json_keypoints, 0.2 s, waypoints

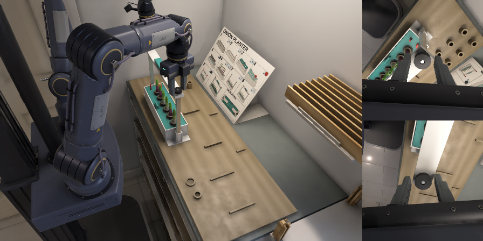R 421 -37 286, 0 0 -100, 94 33 0, 41. L 426 314 286, -1 0 -100, 78 62 -1, 41. Base. Camera 144 -745 854, 28 67 -69, 93 -38 0
{"right": {"points": [420.7, -36.3, 406.3, 392.0, -47.0, 286.4, 449.4, -26.8, 286.2]}, "left": {"points": [426.3, 314.4, 406.2, 449.4, 332.9, 285.9, 401.6, 295.2, 286.4]}, "base": [0.0, 0.0, 0.000]}

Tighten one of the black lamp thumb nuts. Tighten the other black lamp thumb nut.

{"right": {"points": [420.6, -37.5, 406.0, 397.7, -56.9, 285.9, 444.1, -17.5, 286.1]}, "left": {"points": [426.3, 314.5, 406.1, 439.6, 341.4, 286.0, 411.7, 287.3, 286.3]}, "base": [0.2, 0.2, 0.000]}
